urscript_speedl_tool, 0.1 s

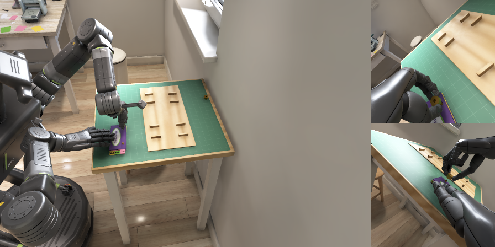R -333 803 655, 13 97 22, 82 -23 52, 30, tips 55 104 75, 27 143 97, 4 153 102, -18 144 98, -40 123 85. L -207 736 734, 0 100 0, 11 0 -99, 14, tips 15 -32 124, 23 -61 125, 6 -62 125, -10 -43 56, -22 -41 51. Base. Camera 1563, 4 70 71, 100 -6 0

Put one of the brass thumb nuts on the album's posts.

speedl(in_tool([0.000, 0.000, 0.000, 0.00, 0.00, 0.00]), a=5) # right
rq_move(186) # right
set_thumb([0.000, 0.000, 0.000]) # right
set_index([0.000, 0.000, 0.000]) # right
set_middle([0.000, 0.000, 0.000]) # right
set_ring([0.000, 0.000, 0.000]) # right
set_little([0.000, 0.000, 0.000]) # right
speedl(in_tool([0.001, -0.002, 0.009, 0.00, 0.00, 0.00]), a=5) # left
rq_move(255) # left
set_thumb([0.000, 0.000, 0.000]) # left
set_index([0.000, 0.000, 0.000]) # left
set_middle([0.000, 0.000, 0.000]) # left
set_ring([0.000, 0.000, 0.000]) # left
set_little([0.000, 0.000, 0.000]) # left
set_base([0.000, 0.000, 0.00])
